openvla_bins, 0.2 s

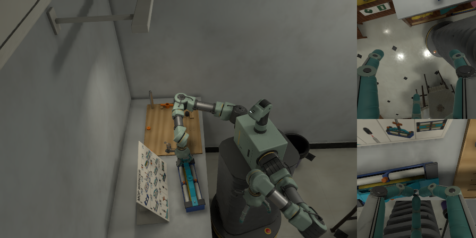R 29 273 1831, 6 70 71, 51 -63 58, 12, tips 0 -15 132, 12 7 132, -11 6 132. L 346 423 1381, 6 70 71, -30 -66 68, 142, tips 0 82 147, 71 -41 147, -71 -41 147. Base. Camera 1624, -6 -70 -71

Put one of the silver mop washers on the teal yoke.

141 150 98 128 114 114 0 128 128 128 128 128 128 128 128 128 128 128 128 128 128 128 255 128 128 128 128 128 128 128 128 128 128 128 128
